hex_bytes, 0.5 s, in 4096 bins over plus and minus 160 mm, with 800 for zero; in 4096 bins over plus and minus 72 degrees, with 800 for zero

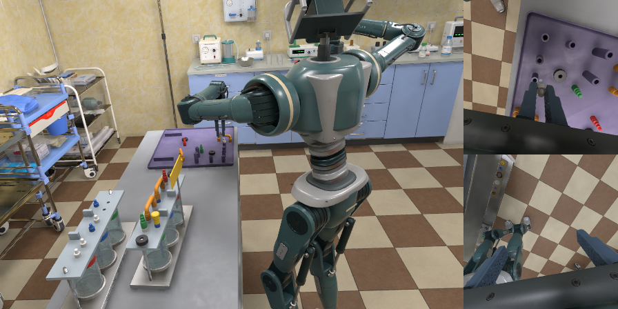R 409 392 1499, 0 100 0, 78 0 63, 110. L -84 623 1409, 0 100 -1, -100 0 0, 14. Base. Camera 731, -3 46 89, 100 5 0

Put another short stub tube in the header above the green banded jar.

800800800800800800000CC9AA06468008057CDE95800800800
